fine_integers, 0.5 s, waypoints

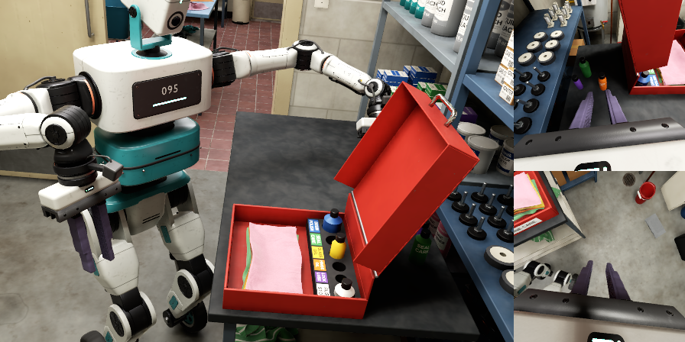R 434 -351 177, 17 3 -98, 21 -98 1, 32. L 561 426 143, 57 -42 -71, -59 -81 1, 30. Base. Camera 1078 -620 780, -60 62 -51, 68 73 9
43367,-35081,17664,-30978,-3331,-2777,3187,56068,42639,14323,25623,-8363,10567,2997,0,0,0

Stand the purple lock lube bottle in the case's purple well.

43377,-35099,17685,-30969,-3325,-2768,3187,63715,46315,13389,26416,-6999,10959,2997,-5,5,0
